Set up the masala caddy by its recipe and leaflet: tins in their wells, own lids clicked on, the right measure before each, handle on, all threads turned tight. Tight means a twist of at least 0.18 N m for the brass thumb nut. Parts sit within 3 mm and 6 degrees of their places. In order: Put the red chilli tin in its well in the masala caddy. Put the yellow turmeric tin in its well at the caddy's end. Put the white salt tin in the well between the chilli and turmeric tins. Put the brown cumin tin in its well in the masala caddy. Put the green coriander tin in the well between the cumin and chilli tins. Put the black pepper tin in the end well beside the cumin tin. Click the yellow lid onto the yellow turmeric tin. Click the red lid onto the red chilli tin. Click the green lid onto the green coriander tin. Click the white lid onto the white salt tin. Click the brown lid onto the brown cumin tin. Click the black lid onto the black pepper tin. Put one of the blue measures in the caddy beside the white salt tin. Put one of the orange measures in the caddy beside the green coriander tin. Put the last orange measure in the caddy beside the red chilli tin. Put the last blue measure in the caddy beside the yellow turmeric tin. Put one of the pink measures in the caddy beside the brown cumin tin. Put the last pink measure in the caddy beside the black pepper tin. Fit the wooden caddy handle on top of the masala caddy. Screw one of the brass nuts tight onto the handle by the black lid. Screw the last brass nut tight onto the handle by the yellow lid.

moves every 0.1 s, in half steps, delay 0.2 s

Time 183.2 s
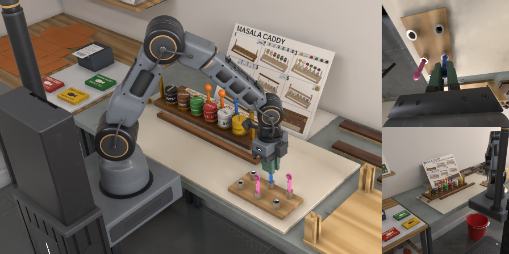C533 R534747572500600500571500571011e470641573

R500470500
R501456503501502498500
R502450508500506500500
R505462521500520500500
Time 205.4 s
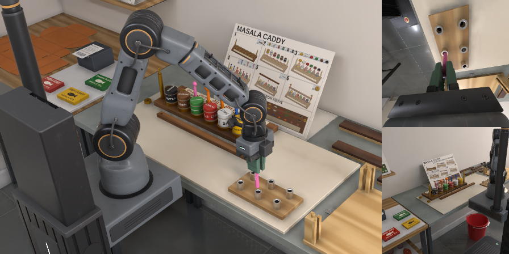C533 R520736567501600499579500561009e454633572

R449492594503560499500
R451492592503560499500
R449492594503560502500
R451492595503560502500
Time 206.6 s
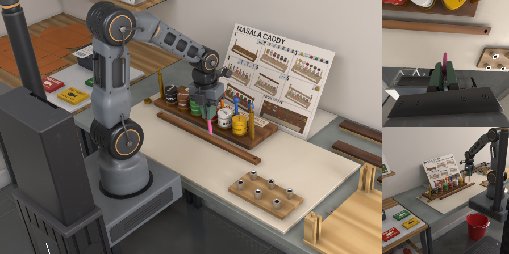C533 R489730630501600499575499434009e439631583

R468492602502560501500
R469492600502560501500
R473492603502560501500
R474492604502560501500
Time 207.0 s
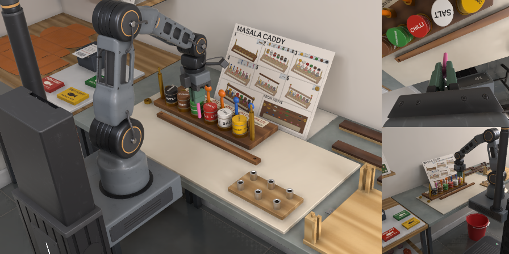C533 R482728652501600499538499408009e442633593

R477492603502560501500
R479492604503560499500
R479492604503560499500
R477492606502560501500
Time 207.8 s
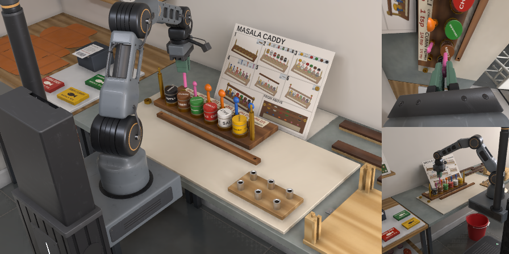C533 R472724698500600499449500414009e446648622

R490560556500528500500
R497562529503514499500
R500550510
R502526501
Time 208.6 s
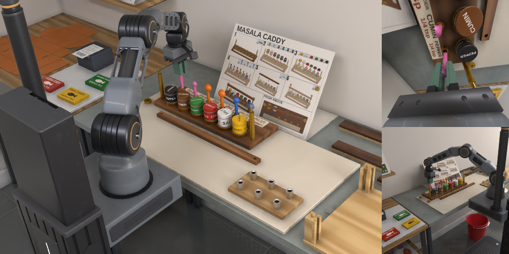C533 R470737711501600500429500430009e447660634

hold
hold
hold
R502510501
R503520502
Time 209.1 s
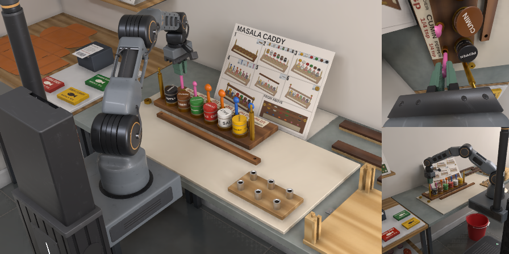C533 R470737711501600500429500429009e447660634

R503526502
R500528500
R500528500
R500526500
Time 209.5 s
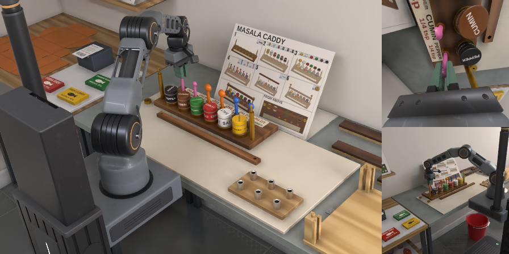C533 R470743711501600500429500429009e448662635

R500516500
hold
hold
R500500500500500500521
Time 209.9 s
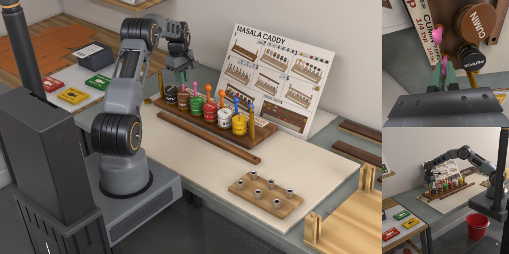C533 R470746711501600500429501429009e448663636

hold
hold
hold
hold
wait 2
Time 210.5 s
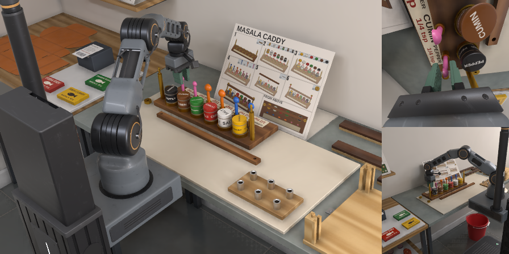C533 R470746711501600500429501429030e448663636

R500500500
hold
hold
R501472498
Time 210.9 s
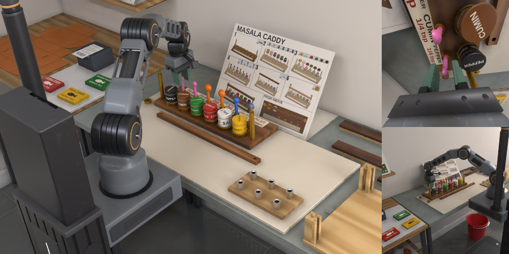C533 R470746711501600500429501429030e448663636

R501446491
R507444461
R517456429
R522478408
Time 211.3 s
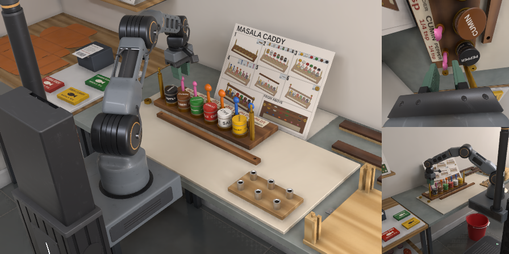C533 R471736705501600500429501429030e447658632

R525500401
R526510399
R527512397
R530510397
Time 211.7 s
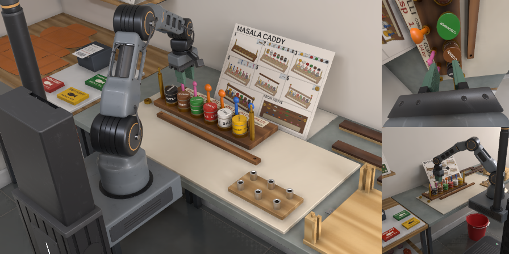C533 R476736686501600500429501429030e448645617

R535510400
R540510404
R546510405
R552510407
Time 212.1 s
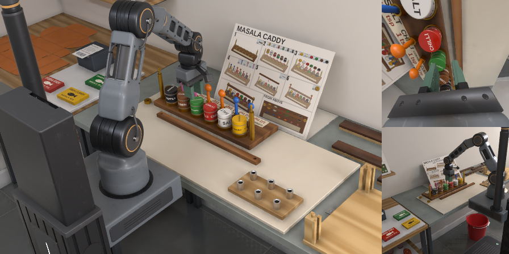C533 R483738664500600501429501429030e448638605

R556510409
R559510415
R563510417
R567510417
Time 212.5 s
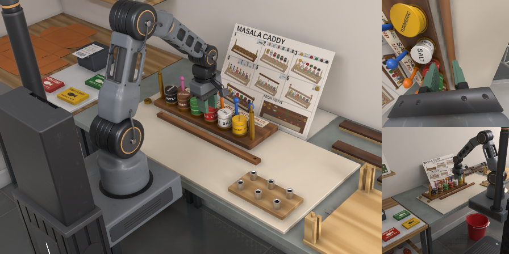C533 R495740644500600501429500429030e451636596

R567514417
R562530424
R551544438
R532548461
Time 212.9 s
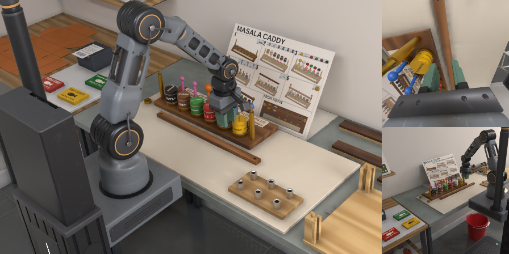C533 R511746624500600501429500429030e458637592

R514544483
R505528496
R502510501498500499500
hold
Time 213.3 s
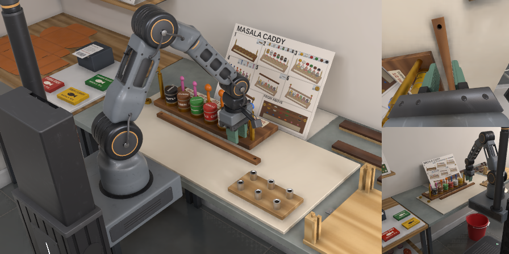C533 R514754621500600500429500429030e464640593

hold
hold
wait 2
R501518498
R502538497
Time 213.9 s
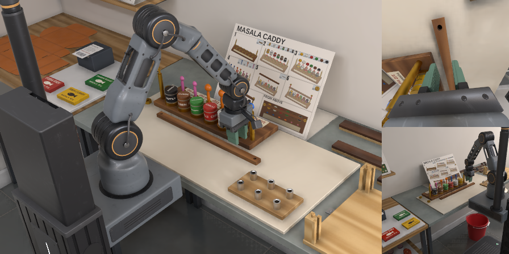C533 R514753621500600500429500429030e464640593

R502546497
R501544498
R498536499
R500526500
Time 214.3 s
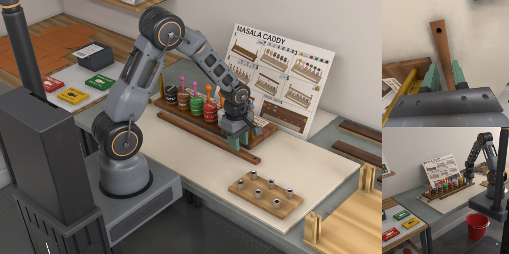C533 R514761620500600500429500429030e470644596

R500514500
hold
hold
hold
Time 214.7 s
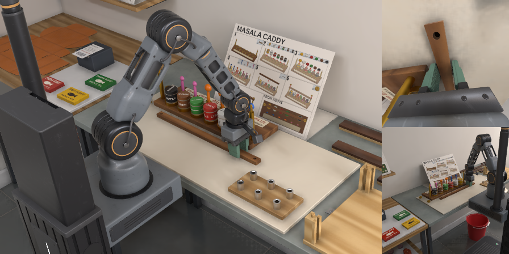C533 R514766620500600500429500429030e472646597

R500500500500502500470
hold
hold
hold
hold
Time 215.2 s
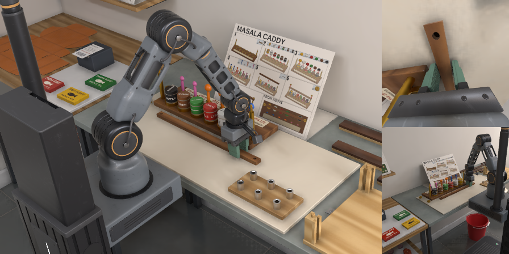C533 R514766620500600500429500430025e472646597

hold
R500486500
R500460500
R499432502
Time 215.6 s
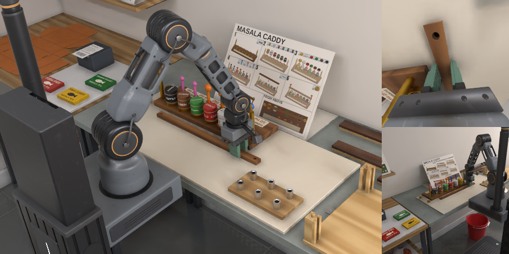C533 R514765620500600500429500430023e472646597

R499412502
R500400510
R500398522
R499406536
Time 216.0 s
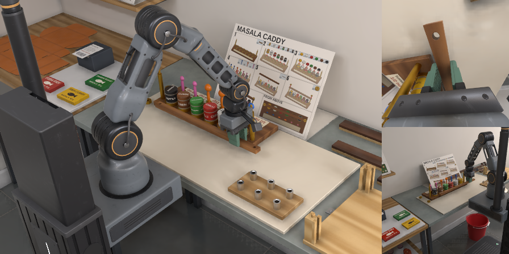C533 R514747621501600500429500430023e461638591

R501416552
R501430569
R501452583502498501500
R502476577
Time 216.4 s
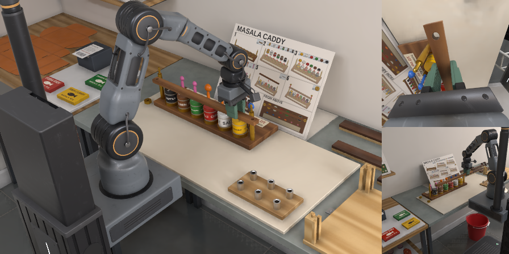C533 R514729630501600499429500430023e454635591

R501502552
R501512527
R500506510
hold
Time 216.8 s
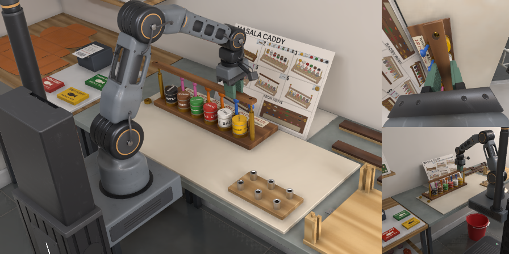C533 R514726644501600499429500429023e456638596

hold
hold
hold
hold
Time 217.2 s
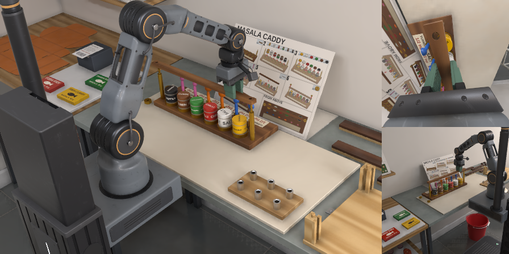C533 R514726645501600500429500429023e456638596

hold
R505502496502502501500
R507506493
R505510496
R501512498
R500512500
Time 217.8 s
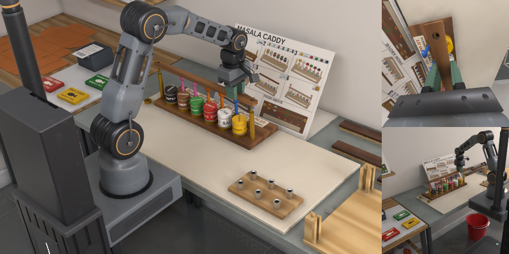C533 R515728644500600500428500430023e457638596

R500512500
R500524500
R500536500
R500546500
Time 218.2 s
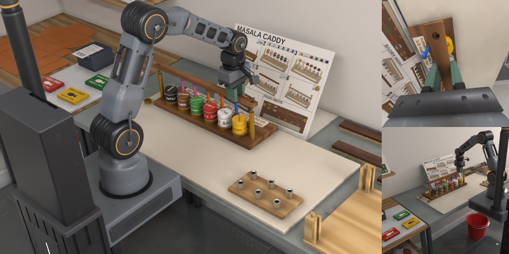C533 R515729644501600501429501430023e458638597

R500550500
R498540499497502501500
hold
R498538499
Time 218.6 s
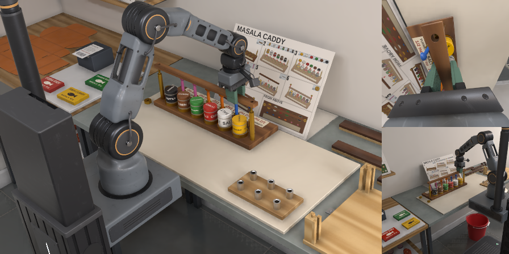C533 R515731644502600501429502430024e458639597

hold
R498536499
R498522499
R498508499
R498490499
R498474499
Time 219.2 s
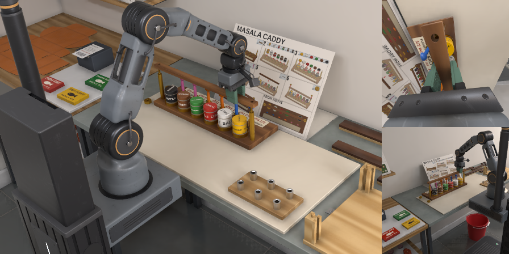C533 R515731644501600500429501430023e458639597

R499466502
R500470500
R500482500
hold
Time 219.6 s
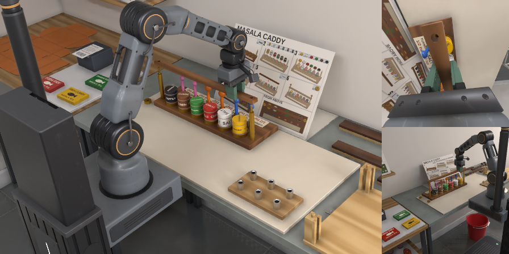C533 R515725644501600500428501431023e456637596

hold
hold
hold
hold
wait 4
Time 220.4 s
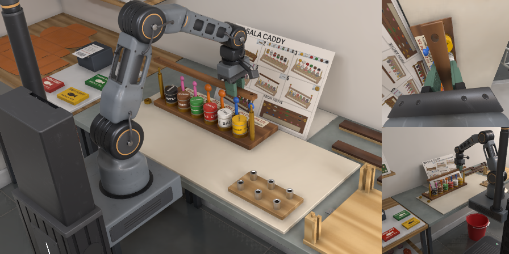C533 R515724644501600500428500431023e456637595

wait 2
R498514503502498501500
R494526505
R497524505
R499514502
R500512500
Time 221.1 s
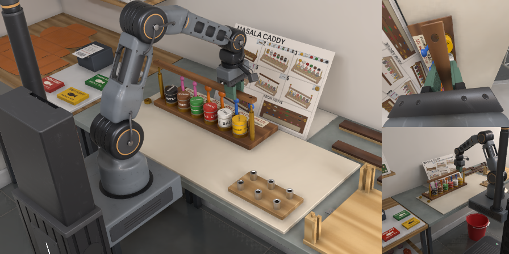C533 R514728644501600500429500430023e457638597

R500512500
R500512500
R498514499
R500520500
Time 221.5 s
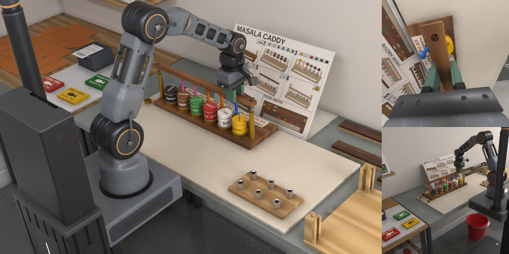C533 R514731644501600500429501430023e458639597

R500524500
R500524500
R500520500
R500510500
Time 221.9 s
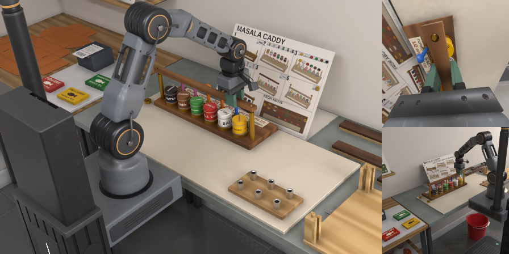C533 R514737644501600500429501430023e460640599

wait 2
R500504500
R502506501
R502508501
R501510503
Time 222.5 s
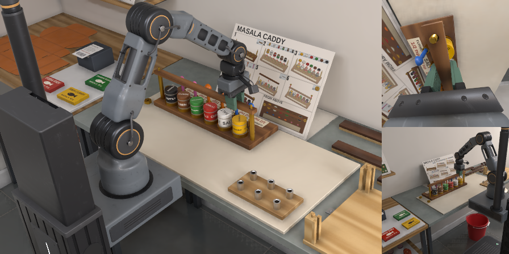C533 R514737644501600500429501430023e460640599

hold
hold
R501512503499500502516
hold
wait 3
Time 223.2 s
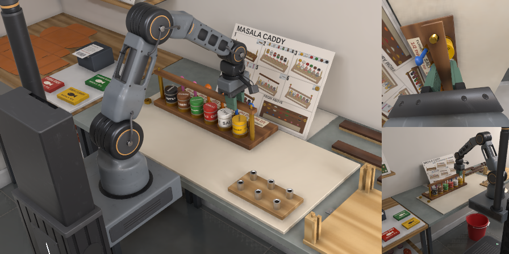C533 R514737644501600500429501430023e460640599

R502508501
hold
hold
hold
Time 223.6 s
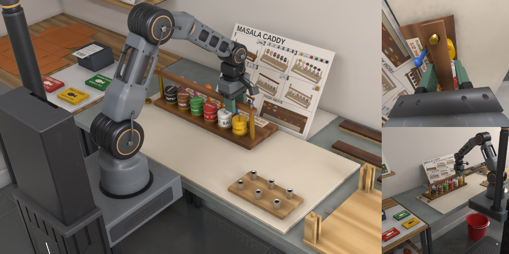C533 R514738645500600500429500430039e461641600

hold
R500472500
R498444503500498500500
R485436511500488500500
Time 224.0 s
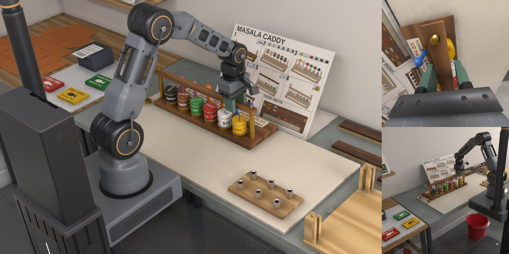C533 R515734645500600500429500430039e460640599

R474446521500474500500
R464468531500460500500
R458488536500450500500
R454500539500448500500
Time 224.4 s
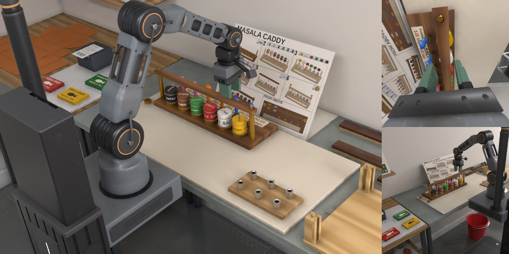C533 R509725649501600500443500418039e454637597

R453500540500448500500
R453500540500446500500
R453500540500448500500
R451502539500448500500
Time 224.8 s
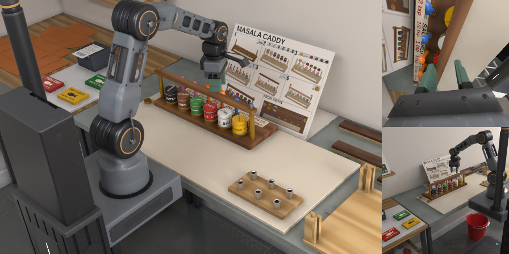C533 R498725659501600500487500401039e451637599

R451500539500448500500
R453500540500448500500
R453500540499448502500
R453500540499448502500
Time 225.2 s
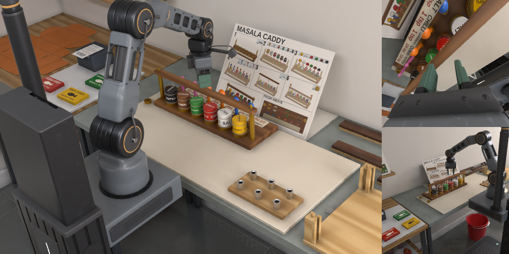C533 R488725667501600500522500402039e448637603

R453502540500446500500
R453502540500448500500
R453500540500448500500
R451500539500448500500
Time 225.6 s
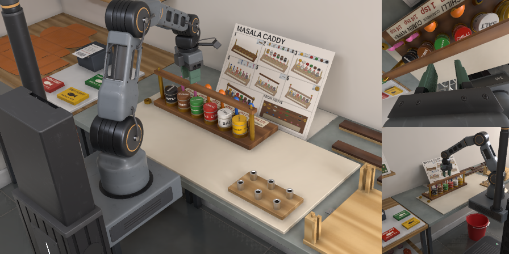C533 R478725676501600499559499419039e445638607

R451500539502448501500
R453500540500446500500
R453500540500448500500
R453500540500448500500
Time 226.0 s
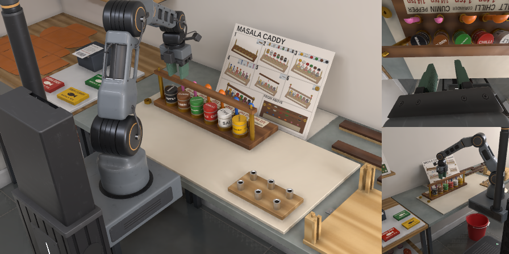C533 R466725686501600499589499454039e442640612

R453500540500446500500
R454500539500448500500
R452502537500448500500
R451500539502448501500
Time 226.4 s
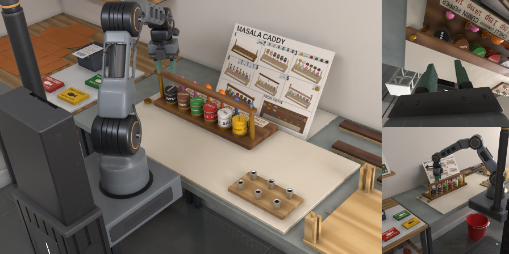C533 R456725694501600499599499488039e439643617

R452500542502446501500
R453500540500448500500
R454500539500448500500
R454502539500448500500
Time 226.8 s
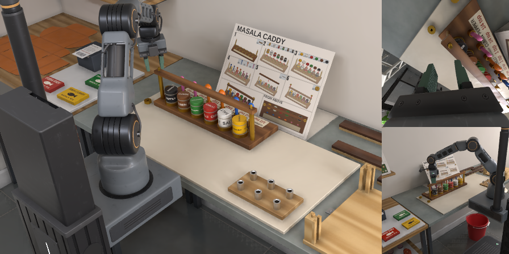C533 R445725703501600500596499529039e436647623

R454504539500448500500
R457514534500452500500
R465530529500458500500
R479564520500474500500
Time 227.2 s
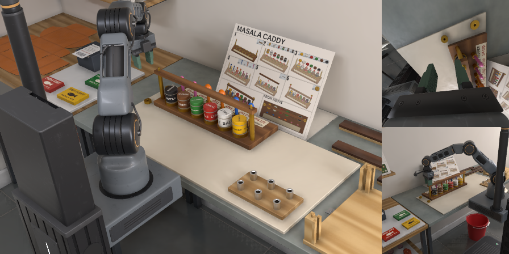C533 R434727712501600500574500567039e432653630

R492594509
R499606502
R500602500
R500580500
